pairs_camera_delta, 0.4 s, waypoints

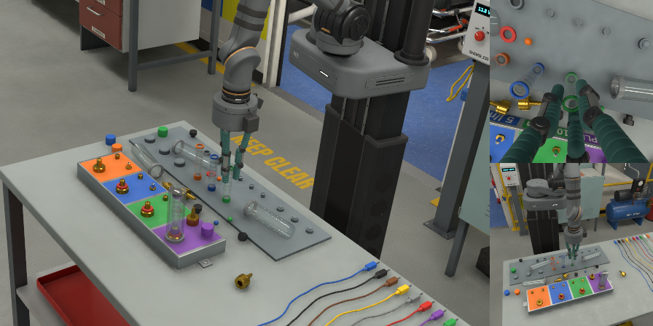R -38 26 1775, -9 86 50, 99 1 15, 19. Base. Camera 990, 9 -86 -50

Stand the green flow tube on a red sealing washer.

position x=-10 y=-27 z=-25 grip=-4 | base forward=+0 left=+0 turn_left=+0.0
